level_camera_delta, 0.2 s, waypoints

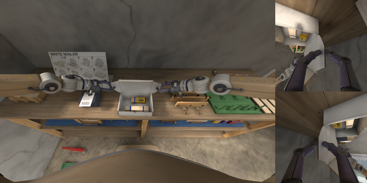R 140 466 394, -71 57 42, -51 0 -86, 3, tips 0 -10 146, 0 9 147. L -165 466 400, 72 57 39, -48 0 88, 5, tips 0 16 146, 0 -6 147. Base. Head 0 52. Camera 618, 0 79 61, 100 0 0

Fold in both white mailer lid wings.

R497500492501513500497t500505498i500494497 L502500492500487499495t500499500i500502500
